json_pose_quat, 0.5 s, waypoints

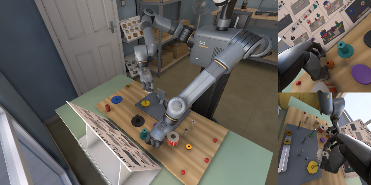R 562 -148 149, 0 0 -100, 55 83 0, 5, tips 17 31 107, 25 59 109, 6 45 64, -13 42 57. L 740 61 43, 0 0 -100, -99 12 0, 16, tips 17 -24 108, 26 -69 109, 6 -44 75, -13 -41 67. Base. Camera 1032 288 662, -52 -57 -64, -70 71 -6
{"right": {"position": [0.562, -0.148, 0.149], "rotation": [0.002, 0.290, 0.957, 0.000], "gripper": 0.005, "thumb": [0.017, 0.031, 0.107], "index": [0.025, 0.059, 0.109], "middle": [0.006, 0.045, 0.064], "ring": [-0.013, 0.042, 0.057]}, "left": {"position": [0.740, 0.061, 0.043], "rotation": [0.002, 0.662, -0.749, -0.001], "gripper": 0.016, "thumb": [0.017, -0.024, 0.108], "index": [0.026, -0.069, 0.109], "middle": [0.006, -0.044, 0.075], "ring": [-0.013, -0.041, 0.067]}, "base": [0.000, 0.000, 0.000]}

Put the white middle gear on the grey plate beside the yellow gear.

{"right": {"position": [0.543, -0.134, 0.097], "rotation": [0.003, 0.274, 0.962, 0.001], "gripper": 0.000, "thumb": [0.018, 0.035, 0.106], "index": [0.025, 0.054, 0.107], "ring": [-0.013, 0.041, 0.058]}}
